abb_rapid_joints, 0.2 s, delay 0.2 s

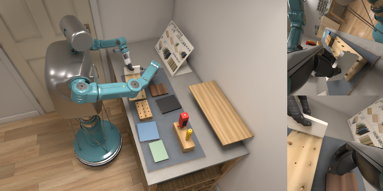R joints 78 -2 -82 49 85 -62 -11, 529 69 66, -26 -10 -96, 47 86 -22, 30, tips 15 25 125, 21 69 125, 4 69 126. L joints 23 45 -20 123 72 -76 -60, 418 187 109, 37 -3 -93, 8 100 0, 10, tips 14 -34 124, 20 -59 126, 4 -60 125. Torso joints 324. Base. Camera 207 -986 1219, 16 61 -78, 97 -25 0
T_ROB_R: MoveAbsJ [77.8,-1.7,-81.8,48.9,84.9,-61.8,-11.1], vmax, fine, tool0;
T_ROB_R: g_MoveTo 29.8;
T_ROB_R: Set_thumb [15.3,24.6,124.6];
T_ROB_R: Set_index [21.0,69.5,125.2];
T_ROB_R: Set_middle [4.2,69.3,125.5];
T_ROB_L: MoveAbsJ [23.4,44.6,-20.2,122.7,72.0,-75.9,-60.3], vmax, fine, tool0;
T_ROB_L: g_MoveTo 10.4;
T_ROB_L: Set_thumb [14.2,-34.0,124.5];
T_ROB_L: Set_index [20.3,-59.1,125.7];
T_ROB_L: Set_middle [4.0,-59.6,125.1];
Set_torso [324.2];
Set_base [0.0,0.0,0.0];

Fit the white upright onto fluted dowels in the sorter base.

T_ROB_R: g_MoveTo 30.2;
T_ROB_R: Set_thumb [15.4,24.2,124.7];
T_ROB_R: Set_index [21.0,69.1,125.4];
T_ROB_R: Set_middle [4.2,69.5,125.6];
T_ROB_L: MoveAbsJ [22.7,44.6,-20.4,122.2,71.6,-75.1,-61.1], vmax, fine, tool0;
T_ROB_L: g_MoveTo 0.0;
T_ROB_L: Set_thumb [15.9,-55.1,116.5];
T_ROB_L: Set_index [19.8,-43.8,119.9];
T_ROB_L: Set_middle [4.4,-52.2,122.0];
Set_base [0.0,-0.2,0.0];
